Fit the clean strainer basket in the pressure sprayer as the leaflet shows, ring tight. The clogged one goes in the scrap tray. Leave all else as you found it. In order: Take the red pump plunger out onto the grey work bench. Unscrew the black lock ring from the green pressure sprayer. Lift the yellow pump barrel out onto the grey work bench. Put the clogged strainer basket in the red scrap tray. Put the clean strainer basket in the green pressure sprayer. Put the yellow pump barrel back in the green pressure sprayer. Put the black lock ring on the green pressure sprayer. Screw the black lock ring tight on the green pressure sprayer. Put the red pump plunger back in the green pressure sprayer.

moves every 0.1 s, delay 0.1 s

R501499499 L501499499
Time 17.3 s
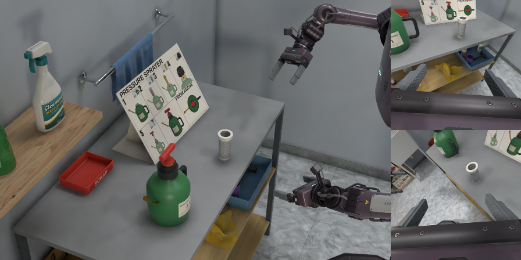C537 R580792715447561441451534580110e691752745 L577820608451544575584500555110e649747505

B502501499
L501500500 B509505498
B518509496
B526514494
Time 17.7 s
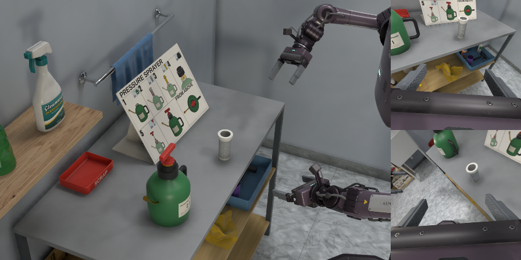C537 R578791714446560441451534580110e688752744 L574820607451544575584501554110e644748503

B534518493
B541522491
R499500499 B546524490
B550526489
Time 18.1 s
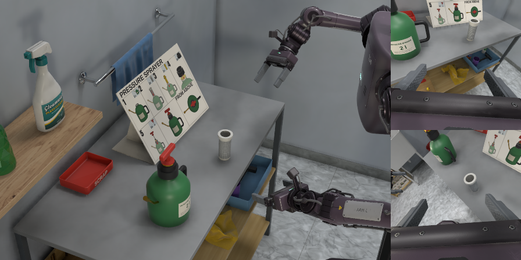C537 R561792709445561443454534582110e672752735 L555821602453544577585500552110e622748496

B554528488
B556529487
B556529488
B554528488
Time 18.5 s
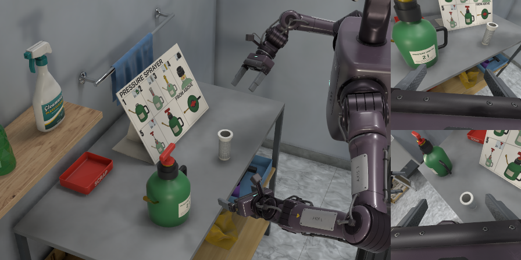C537 R538792703443561445457534583110e651752725 L528821596456544579587500549110e592748488

B552527488
B548525489
B543523491
B537520492
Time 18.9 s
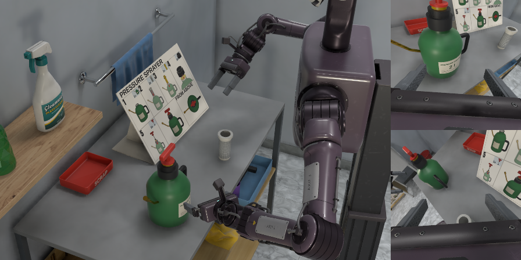C537 R518792697441561447460534585110e632752716 L504821591459544580589500546110e565747481

B530516493
B522511495
B514507497
hold
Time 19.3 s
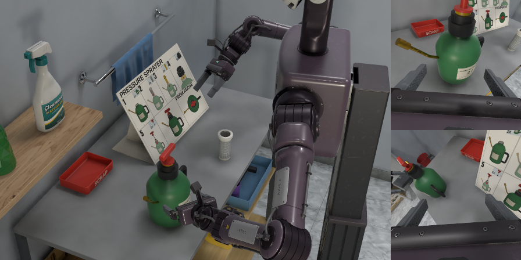C537 R508792695440561448461534585110e623752712 L492821589460544581590500544110e551747478

hold
hold
hold
L498500499
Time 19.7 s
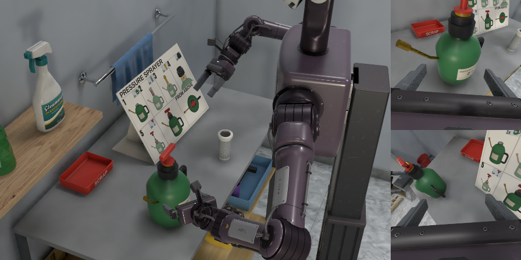C537 R510791696440561448461534585110e622752712 L494820590460544581590500544110e551747479

hold
hold
hold
hold
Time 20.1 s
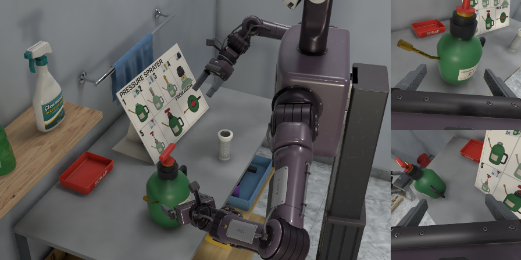C537 R509792696440561448461534585110e622752712 L493820590460544581590500544110e551747479

hold
R498505488502496501500 L499492505497498497500
R495511476504492502460 L497483511494496493500
R494515469506489503460 L497477514492494489500
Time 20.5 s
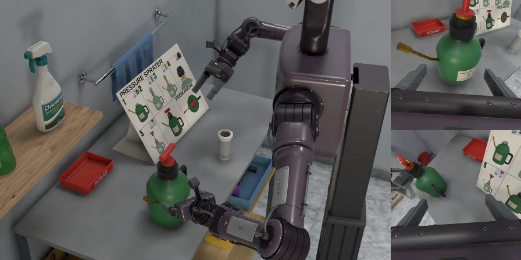C537 R508794690442562446455531584110e621752714 L492817592460549577588498547110e550747479

R494518464508487504460 L498474515490493487500
R494519462508485505500 L498472515489492487500
R495519463507484505500 L499473514489491488500
R496519466506485505460 L499475513490491489500
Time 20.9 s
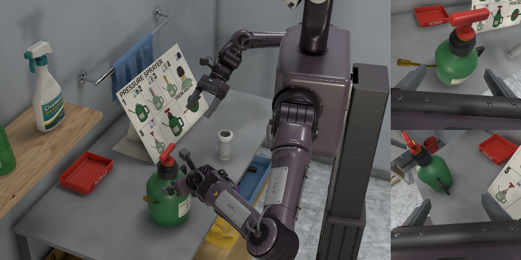C537 R504803674451565441436518574082e613749719 L491805599463568563580489559110e543751483

R496518469506486505500 L499476512490491490500
R496518471505487505500 L499477511490491491500e447519543
R495518473504487505500 L499479510491492491500e438504548
R496517475504488504500 L499481510491492492500e436487547
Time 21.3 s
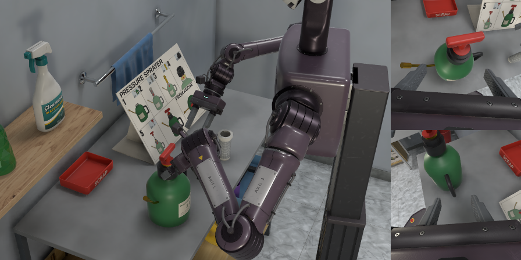C537 R502812661459566437420508560056e602753721 L490795604465580548570488571110e522759499

R497513480503491503500 L500484508492494494500e442465536
R498510485501494502500 L500487505494495495500e454451522
R499509487501495502500 L501490503495495496500e464447518
R498508487502495503500 L501489504495495496500e470450519
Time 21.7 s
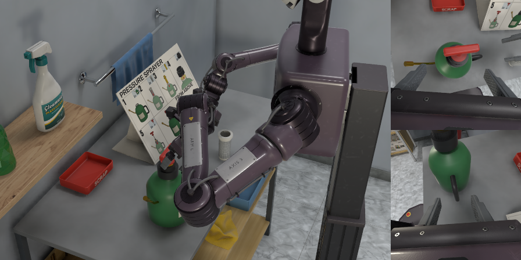C537 R500817654464567435414503551056e597759718 L489789608467587537562491578110e501740511

R497509487502495502500 L500488505495495496500e476452522
R496511487501497501500 L498484509493493495500e477445532
R495511486500498501500e495508495 L497480512491491494500e481439542
R497508491e493509492 L496483513491491495500e488450540
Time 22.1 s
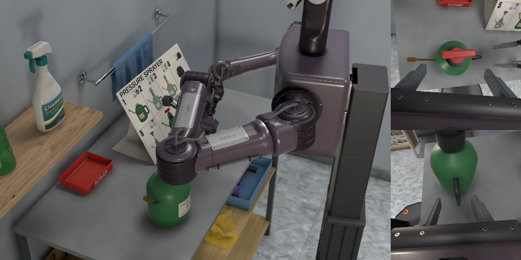C537 R498822648466567434411500546056e593764715 L488782611470593524553495585110e491716525

L495491512493493497500e494469532
L495503508496496498500e498482522
L495514503498498499500e499491511
L496512500e500496506
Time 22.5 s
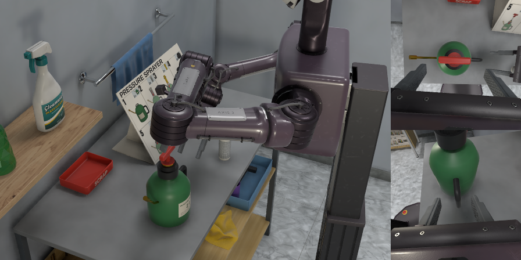C537 R498823648466567434411500546056e592765714 L485784616472595514546500589110e490706536

L499504499500500500500
hold
hold
R501499499
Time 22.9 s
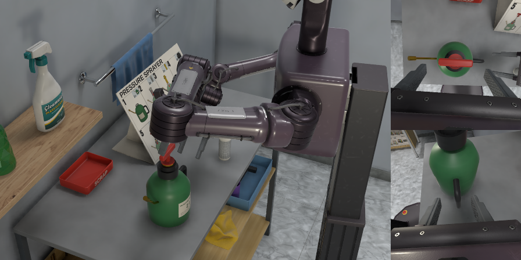C537 R498823648466567434411500546056e592765714 L485785616472595514546500589110e490706536

hold
R501499498
L502499498
hold
hold
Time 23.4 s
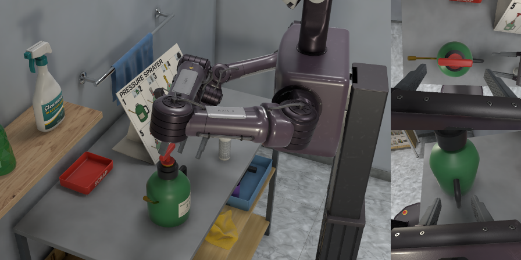C537 R498823647466567434411500546056e592765714 L485785616472595514546500589110e490706536

R501499499
hold
L499504499500499500500
L495515500500498500500e500495505
L493525501500497500500e500491509
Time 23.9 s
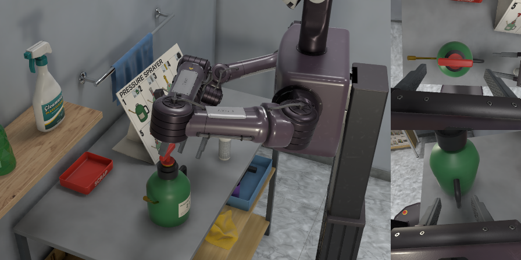C537 R498823647466567434411500546056e592765714 L484788616472595513545500589110e490705537

L491528502e499499509
L492528503e498509508
L494522502e498511505
L497514500
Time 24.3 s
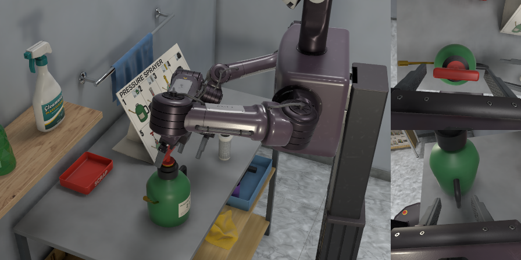C537 R498823648466567434411500546056e592765714 L480800618472595513543501590110e489707541

hold
L501501499
hold
R501499499
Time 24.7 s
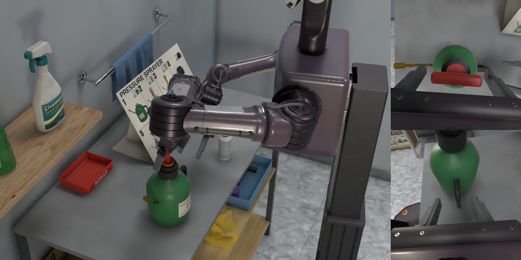C537 R498823647466567434411500546056e592765714 L480802618472595513543500590110e489708541

hold
L501499499
L501499500500501500460
L501499500500501500460
L501499499500500500460
hold
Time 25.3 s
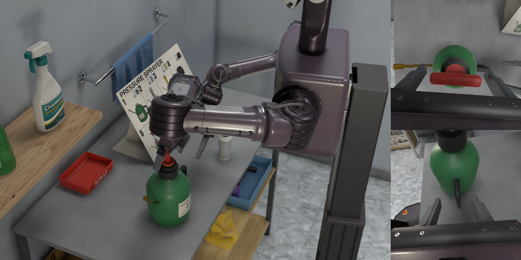C537 R498823647466567434411500546056e592765714 L480802618472595513544500590110e489708541

hold
L501500499501500500460
L501500499501500500460
L501500499500500500490
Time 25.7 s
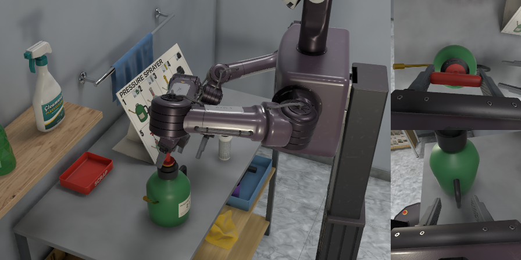C537 R498823647466567434411500546056e592765714 L480801618472595514544500590080e489708541

R499502496 L501496499500500500490
R495510489500499500500 L501487499500500500490
R491517482500498500500 L500475499
R489519478501498500500 L501462498
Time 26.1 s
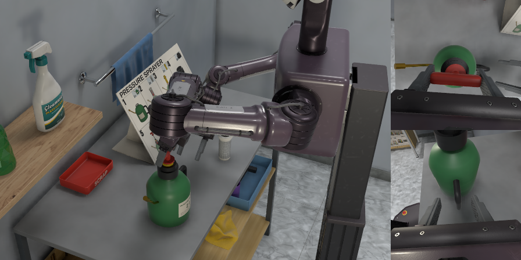C537 R496826644467567433411500545056e589769711 L480798618472595513544500590079e489705540

R489518479501498500500 L501452498e508466496
R492515484 L501448499e513454498
R496509490 L501451502e515457500
R499504495 L499461507500502500500e511473502
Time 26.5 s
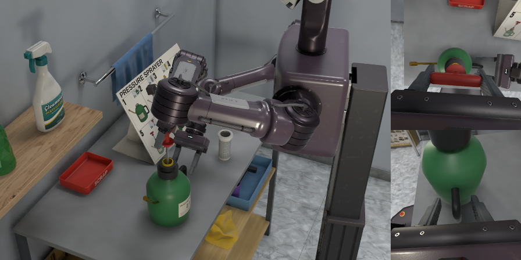C537 R492834636469567433409500542056e583774706 L480777618472595514544500590079e494688539

L495475515500505500500e503492509
L489494526500506500500
L483511533500506500500
L480525534500507500500
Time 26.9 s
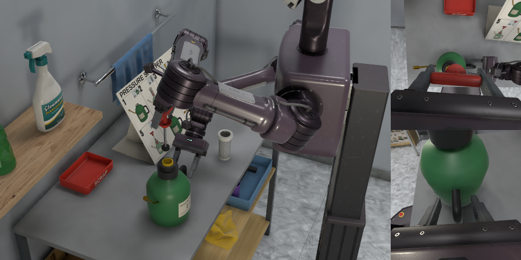C537 R491834636468567433410500543056e583774705 L476770627474595515550500587079e494687547

L480536531500509500500
L480542525501510501500
L480545518501509501500
L480548511501509500500
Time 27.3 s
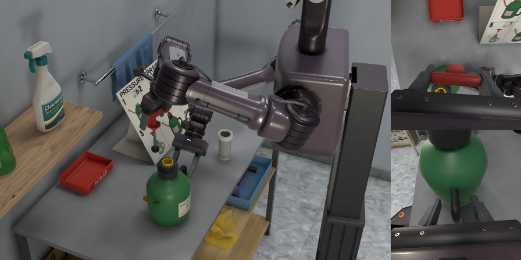C537 R491834636468567433410500543056e583774705 L467786641476596518561500579079e492698559

L480551507501509501500
L482552504501509501500
L485551501501509501500e499530512
L488550500501508501500e501528513
